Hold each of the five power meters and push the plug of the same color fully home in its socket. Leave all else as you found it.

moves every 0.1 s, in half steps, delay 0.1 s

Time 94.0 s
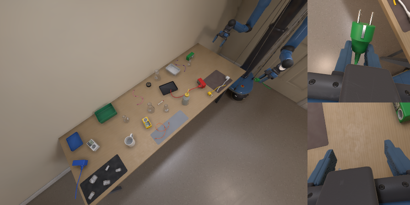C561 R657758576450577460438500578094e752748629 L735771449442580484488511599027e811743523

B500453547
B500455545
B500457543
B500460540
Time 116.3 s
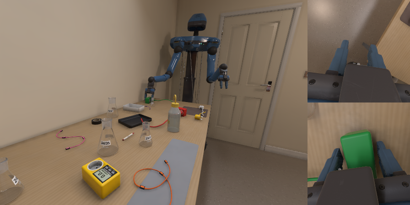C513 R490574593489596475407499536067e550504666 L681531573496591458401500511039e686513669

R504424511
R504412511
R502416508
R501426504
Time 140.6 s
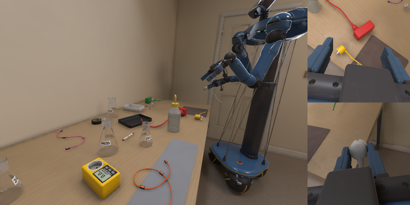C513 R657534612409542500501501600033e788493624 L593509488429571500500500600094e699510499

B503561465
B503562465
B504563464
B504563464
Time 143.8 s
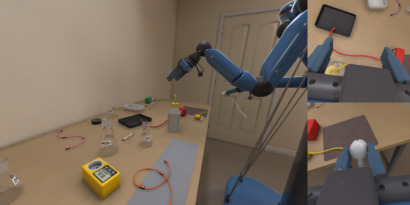C513 R653534512426543552558500582033e768493451 L529509447442571541557500582094e625510397

B500505501
B501509501
B502513501
B502517501
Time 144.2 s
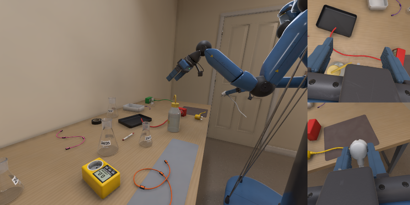C513 R652534511426542552558501582033e766493449 L528509445442571540557500582094e623510395

B501520502
B502523503
B503527503
B503531503
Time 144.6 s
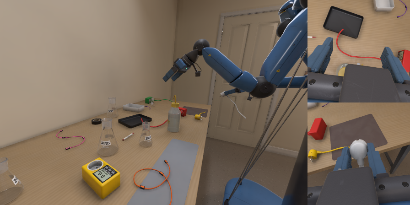C513 R644534503425543551557501582033e759493441 L521509436442571540557500582094e617510386

B503534503
B503537503
B503540504
B504543504
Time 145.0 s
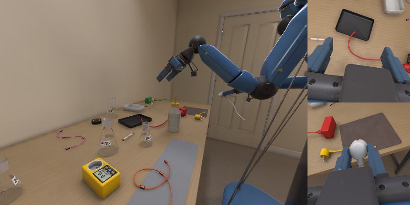C513 R634534491425543551556501583033e749493429 L511509423441571539556500583094e607510373

B504546504
B504548505
B504551505
B505553505
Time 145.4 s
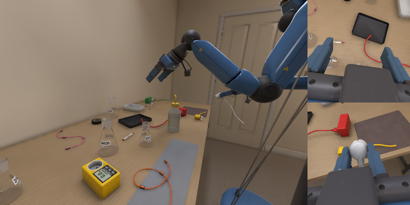C513 R619534474424543550555501584033e735493414 L498509404441571539555500584094e594510355

B505555505
B505557506
B505560506
B505561506
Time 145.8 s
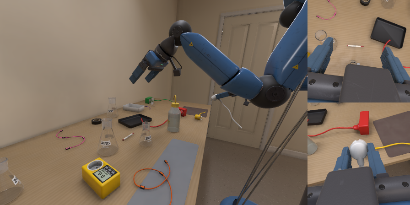C513 R602534453423543548554501584033e718493395 L482509382440571538553500585094e578510334

B505562506
B505563506
B506564506
B506564506
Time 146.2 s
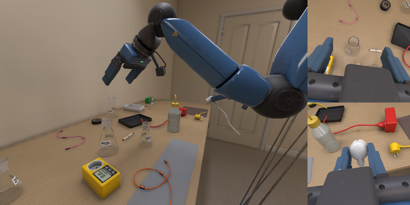C513 R584534430423543547552501585033e701493374 L465509356440571537552500586094e562510310

B506564506
B505565507
B505565507
B506565506
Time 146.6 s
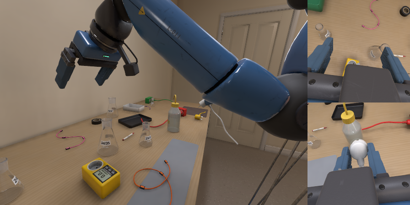C513 R565535406422543545550501586033e684493351 L447509329439571535550500587094e546510285

B506565506
B505564506
B505563506
B506562506
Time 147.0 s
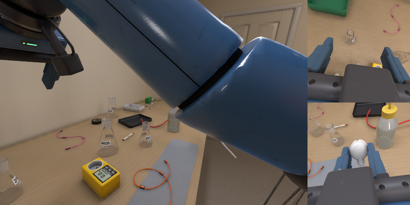C513 R547534381421543544549500587033e667493329 L431509302438571534548500588094e530510260

B505561506
B505560506
B505558506
B505556505
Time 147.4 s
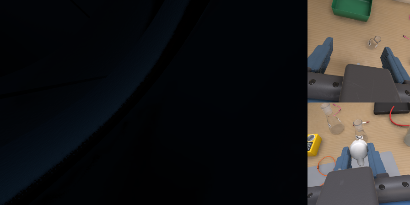C513 R531534357420543542547500588033e651493308 L416509277438571533547500588094e516510237

B505554505
B505552505
B504549505
B504546505
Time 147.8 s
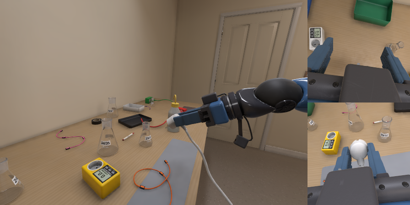C513 R516534336419543541546500589033e638493290 L403509254437571532545500589094e504510216

B504544504
B503541504
B503538504
B503535503
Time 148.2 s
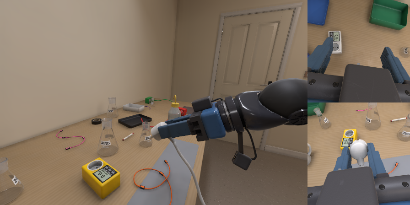C513 R505534319419543540544500590033e628493275 L393509235437571531544500590094e495510200

B503532503
B503529503
B503525502
B502521502
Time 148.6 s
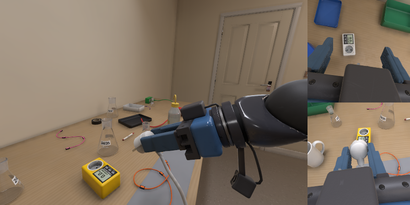C513 R497534307419543539544500590033e620493264 L386509222436571531543500590094e488510188

B501518502
B501515501
B501510501
B501506501
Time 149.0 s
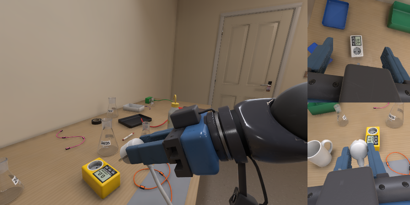C513 R493534300418543539543500590033e617493259 L382509215436571530543500590094e485510182

hold
hold
hold
hold
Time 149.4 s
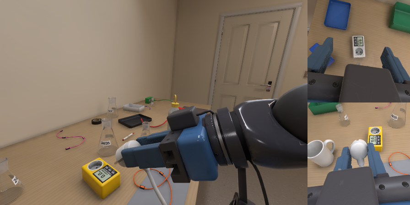C513 R492534300418543539543501590033e617493258 L381509214436571530543500590094e485510181

hold
hold
hold
hold
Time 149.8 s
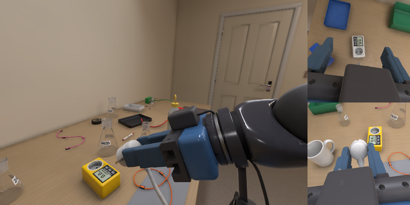C513 R493534300418543539543500590033e617493258 L381509214436571530543500590094e485510181

hold
L508522504500498500500
L516550505500494500500
L523574507500492500500
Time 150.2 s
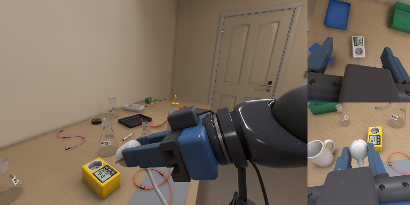C513 R492534300418543539543501590033e617493258 L382513215436571529542500591094e489512181

L528590510500490500500
L531598511500488500500
L531598511501488502500
L531598511501488502500
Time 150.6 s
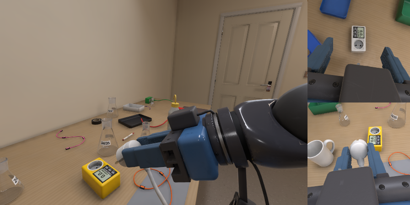C513 R493534300418543539543500590033e617493258 L388533217434571524534500594094e502514179

L531596511500490500500
L530590510500490500500
L526580509500492500500
L519562509500494500500
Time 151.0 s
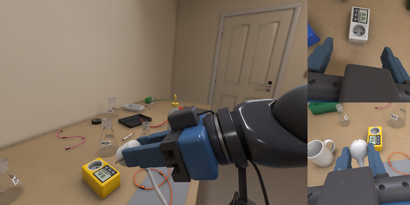C513 R493534300418543539543501590033e617493258 L395553219432571519526500597094e509515177

L514542506500494500500
L509522501
hold
L500500500
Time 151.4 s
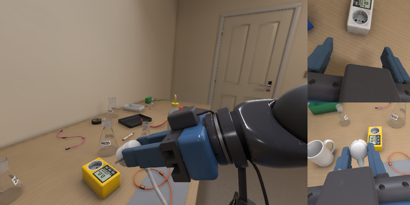C513 R493534300418543539543501590033e617493258 L397561220431571516523500597094e510515176

hold
L498500501500500500496
L488508502
L474520504
L460530506
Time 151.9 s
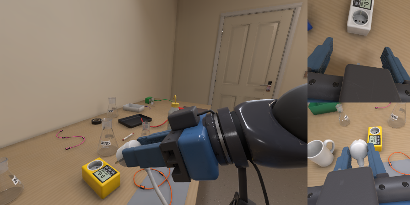C513 R493534300418543539543501590033e617493258 L395564221431571516523500597090e507515178

L448536508500502500500
L446538508
L449538510
L453536510
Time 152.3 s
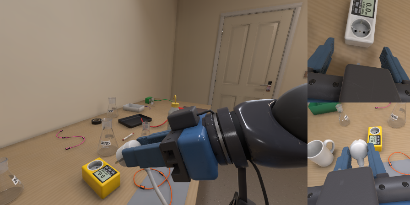C513 R492534300418543539543500590033e617493258 L383572223431571517524500597090e495513182

L459530509
L471520507
L480512504
L492506500
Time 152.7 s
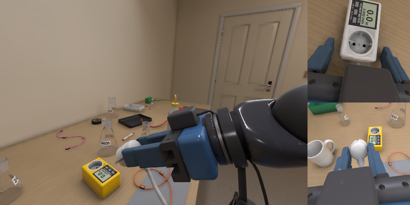C513 R492534300418543539543501590033e617493258 L376577224431571517524500597090e487510186

hold
L502500499
hold
L500500500500500500460
L500500500500500500460
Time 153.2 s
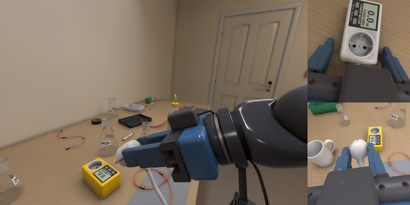C513 R493534300418543539543501590033e617493258 L376578224431571517524500597090e486510186

L500500500500500500460
hold
L500498500500500500460
L500498500500500500460
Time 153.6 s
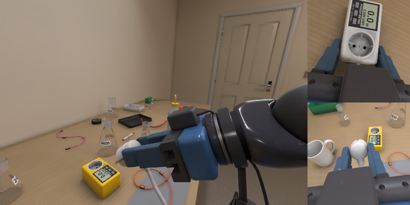C513 R493534300418543539543501590033e617493258 L376578224431571517524500597064e486510186

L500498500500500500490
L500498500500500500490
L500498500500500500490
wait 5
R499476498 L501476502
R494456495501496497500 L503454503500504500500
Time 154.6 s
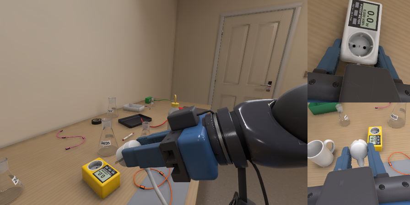C513 R492532300418543539543501590033e617493259 L376576225432571517524500597064e487511186

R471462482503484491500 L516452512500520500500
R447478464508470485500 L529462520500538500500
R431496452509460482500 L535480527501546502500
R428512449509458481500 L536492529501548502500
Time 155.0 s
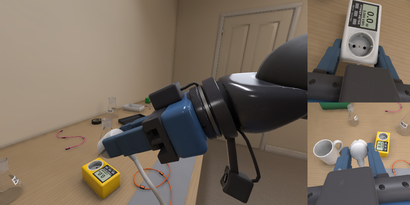C513 R482527293417549525524492597033e609499261 L381568229438571533547500588064e492512183

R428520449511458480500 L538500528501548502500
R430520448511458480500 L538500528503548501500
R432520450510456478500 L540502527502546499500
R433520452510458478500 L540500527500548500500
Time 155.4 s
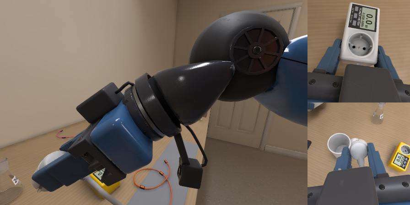C513 R466532282421561503491483598033e591509267 L390568235453571553575500566064e493513181

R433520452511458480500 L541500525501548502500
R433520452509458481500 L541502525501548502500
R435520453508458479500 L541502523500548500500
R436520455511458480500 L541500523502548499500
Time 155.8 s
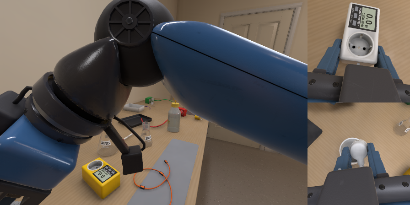C513 R451537272434573484457481588033e567515271 L399568240475571566594501534064e490512181

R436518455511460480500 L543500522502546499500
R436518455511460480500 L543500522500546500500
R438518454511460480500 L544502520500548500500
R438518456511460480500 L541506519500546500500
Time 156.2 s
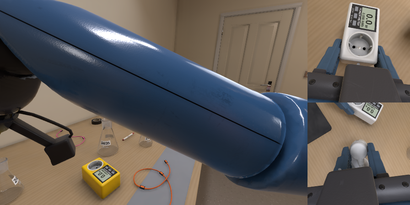C513 R437541262453584473430483569033e541513273 L408569245500570571600501499064e484510183

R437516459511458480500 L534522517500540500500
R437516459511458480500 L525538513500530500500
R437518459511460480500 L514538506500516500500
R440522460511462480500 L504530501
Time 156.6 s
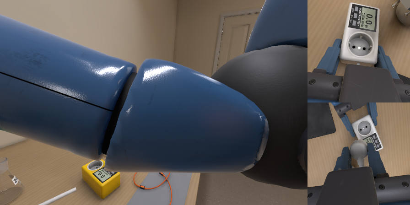C513 R422546253477592468410492542033e515504272 L414575248517570570597501476064e476507186

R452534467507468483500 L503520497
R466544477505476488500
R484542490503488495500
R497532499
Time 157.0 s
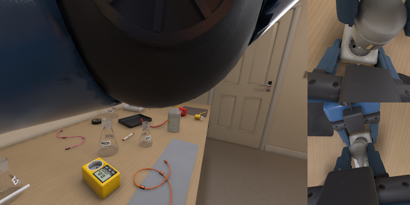C513 R414554247492595469403500524033e499492269 L414577247517569570597501476064e475506186

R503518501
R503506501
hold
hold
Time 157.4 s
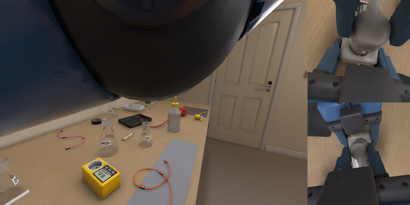C513 R415557247491595469403499524033e499492269 L414577248517569570597501476064e475506186

hold
R499504503502498499500
R499510503501494497500
R498514501
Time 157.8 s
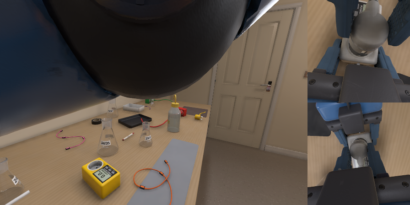C513 R414558248493595469402500522033e498491269 L414577248517569570597501476064e475506186

R498518501
R500520500
R501518502
R500516500
